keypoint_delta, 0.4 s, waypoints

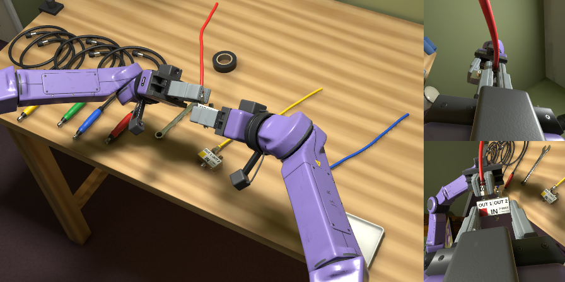R -67 811 681, -68 41 61, 66 71 25, 54. L -85 793 728, 75 -39 -54, -59 -76 -27, 11. Camera 1865, -6 79 61, 100 8 0

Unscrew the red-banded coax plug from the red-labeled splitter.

R500500500507507503495494498 L483468488542558521522558521
